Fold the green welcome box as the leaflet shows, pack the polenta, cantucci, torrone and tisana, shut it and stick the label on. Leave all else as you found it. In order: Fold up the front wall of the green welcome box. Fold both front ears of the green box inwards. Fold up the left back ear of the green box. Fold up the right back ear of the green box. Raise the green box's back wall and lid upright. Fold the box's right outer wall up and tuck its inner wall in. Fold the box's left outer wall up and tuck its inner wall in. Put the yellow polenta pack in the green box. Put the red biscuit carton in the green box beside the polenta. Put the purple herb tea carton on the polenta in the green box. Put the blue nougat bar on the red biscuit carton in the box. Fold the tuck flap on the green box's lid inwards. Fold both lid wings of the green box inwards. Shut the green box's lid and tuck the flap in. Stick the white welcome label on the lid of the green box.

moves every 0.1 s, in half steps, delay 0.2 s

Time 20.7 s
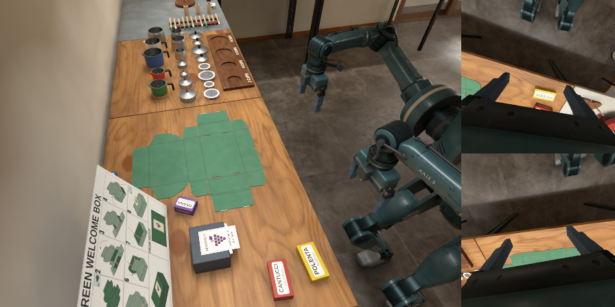C547 R568674481500600500529500404110e632630519 L587673374500600500530500405110e629628313

hold
B501499500
B502497500
B504494499
B506490499
B508487498
B510484498
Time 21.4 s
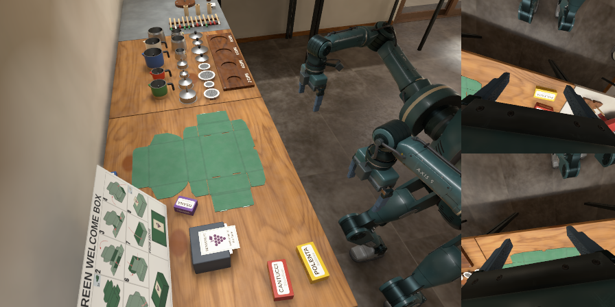C547 R567674482500600500529500404110e631630520 L586673375500600500530500405110e627628314

B512481498
B514478498
B516476497
B517474497
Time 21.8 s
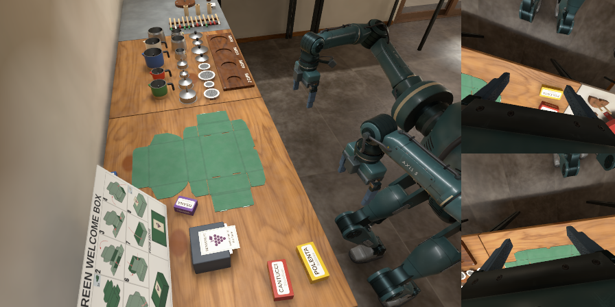C547 R562674488500600500528500404110e626630525 L580673381500600500529500404110e621628320

B519471497
B520469496
B521467496
B522465496
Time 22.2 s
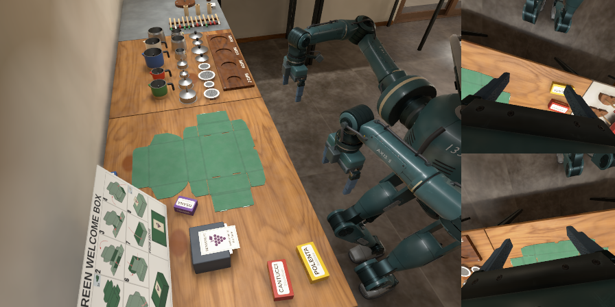C547 R552673498500600500527500404110e617630535 L569673391500600500529500404110e610628329

B523464496
B524463495
B525462495
B525461496
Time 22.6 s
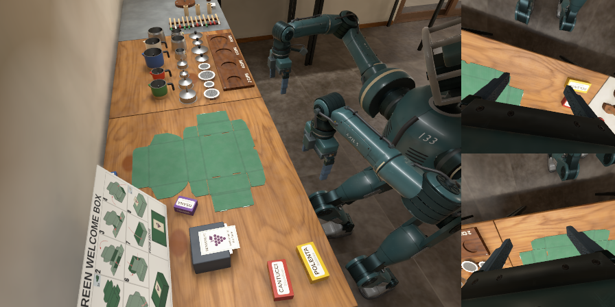C547 R540674511500600500526500404110e605630547 L555673404500600500527500404110e595628341

B525461496
B526461495
B526461495
B525461496
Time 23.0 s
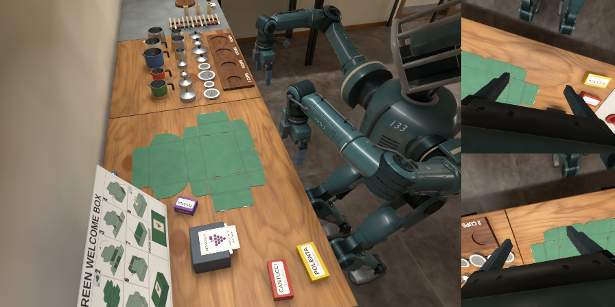C547 R526674526500600500525500403110e592630561 L540673419500600500526500403110e579628356

B524461496
B524462495
B524464495
B523465496
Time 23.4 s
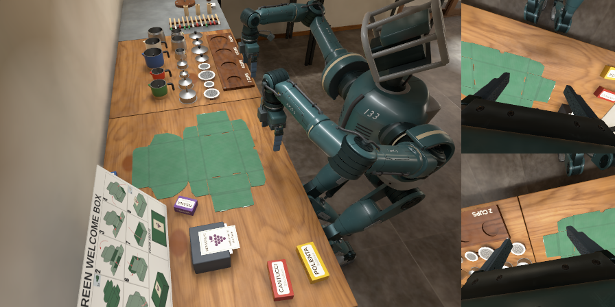C547 R512674542500600500524500403110e578630576 L525673434500600500525500403110e563628371

B521467497
B520469497
B519471496
B518473496
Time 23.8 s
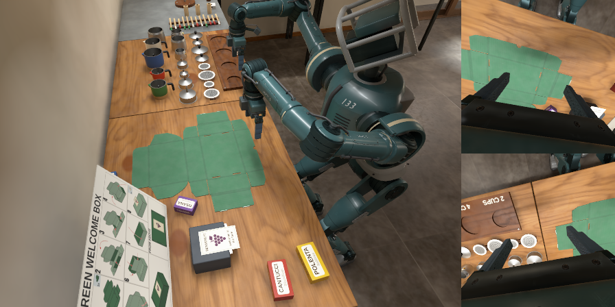C547 R500674556500600500522500403110e567630589 L511673448500600500523500403110e549628384

B516475497
B514478498
B512481498
B510484498
